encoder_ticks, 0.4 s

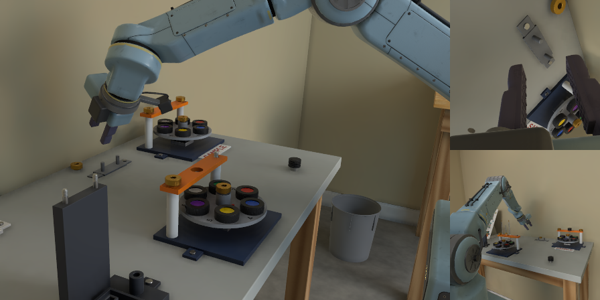R joints -23 53 1 64 -48 51 -39, 760 222 108, 52 -20 -83, 79 -28 55, 33. Torso joints 506. Base. Camera 224 867 367, 39 -86 -32, -90 -43 5
1784,2654,2054,2771,1497,2625,1610,33,506,0,0,2048

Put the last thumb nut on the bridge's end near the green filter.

1819,2723,2069,2701,1370,2567,1218,33,506,0,0,2048
